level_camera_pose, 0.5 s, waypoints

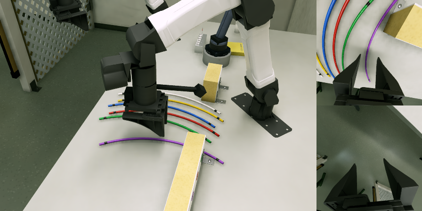R -274 501 1045, 5 100 3, 47 0 -88, 75. L 15 560 567, 2 100 -1, -15 -1 -99, 45. Camera 1418, 0 65 76, 100 0 0
R432625511505600503547500412075 L504640392502600499485499401045

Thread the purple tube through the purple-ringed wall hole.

L504652393500600498481498402027
